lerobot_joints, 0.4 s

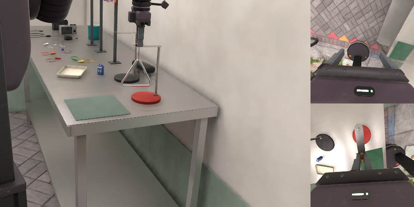R joints 131 28 113 75 54 45 89, 369 -666 231, 1 0 -100, -95 32 -1, 11. L joints 149 -12 -141 78 -30 68 -169, 509 -50 368, 0 0 -100, 0 -100 0, 110. Torso joints 736. Camera -758 61 522, 75 -55 -37, -57 -82 6
{"right_j1.pos": 131.1, "right_j2.pos": 28.1, "right_j3.pos": 113.3, "right_j4.pos": 74.9, "right_j5.pos": 54.4, "right_j6.pos": 44.8, "right_j7.pos": 88.6, "right_grip.pos": 10, "left_j1.pos": 149.5, "left_j2.pos": -11.6, "left_j3.pos": -140.9, "left_j4.pos": 78.2, "left_j5.pos": -30.0, "left_j6.pos": 68.2, "left_j7.pos": -168.9, "left_grip.pos": 100, "t1.pos": 735.5}

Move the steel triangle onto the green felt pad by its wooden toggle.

{"right_j1.pos": 132.5, "right_j2.pos": 24.4, "right_j3.pos": 112.8, "right_j4.pos": 78.4, "right_j5.pos": 54.8, "right_j6.pos": 44.8, "right_j7.pos": 89.5, "right_grip.pos": 0, "left_j1.pos": 149.5, "left_j2.pos": -11.6, "left_j3.pos": -140.9, "left_j4.pos": 78.2, "left_j5.pos": -30.0, "left_j6.pos": 68.2, "left_j7.pos": -168.9, "left_grip.pos": 100, "t1.pos": 735.5}
